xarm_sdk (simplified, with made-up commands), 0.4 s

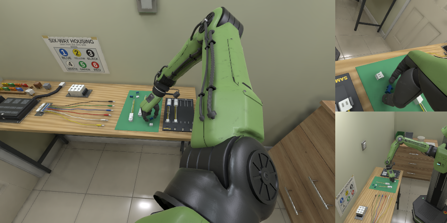R 423 -388 817, 0 0 -100, 41 91 0, 15, tips 15 26 125, 15 68 125, 6 43 75, -10 40 66. Head -55 48. Camera 95 -65 1371, 38 -55 -74, -82 -57 0
arm.set_servo_cartesian([422.9, -388.3, 817.1, 180.0, 0.0, 156.1])
arm.set_gripper_position(131)
arm.move_thumb(14.7, 25.9, 124.6)
arm.move_index(15.2, 68.1, 125.3)
arm.move_middle(6.4, 43.4, 74.6)
arm.move_ring(-10.2, 40.2, 66.0)
head.move(-55.0, 48.1)

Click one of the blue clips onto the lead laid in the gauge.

arm.set_servo_cartesian([422.4, -388.1, 817.0, 180.0, 0.0, 156.1])
arm.set_gripper_position(74)
arm.move_thumb(14.7, 32.9, 124.6)
arm.move_index(15.2, 63.1, 125.3)
arm.move_middle(6.4, 44.2, 73.9)
arm.move_ring(-10.4, 40.2, 65.7)
